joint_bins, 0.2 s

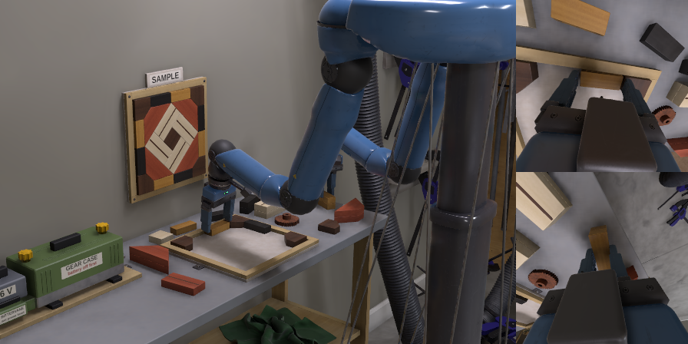R joints 11 10 99 0 -108 12, 483 -293 46, 0 0 -100, -39 -92 0, 29. L joints -11 18 86 3 -91 12, 579 110 40, 19 -9 -98, 1 -100 9, 83. Torso joints 752. Base. Camera -868 1646 852, 61 -73 -30, -76 -64 0

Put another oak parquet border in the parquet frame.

128 128 129 128 127 128 1 128 128 128 128 128 128 224 128 128 128 128
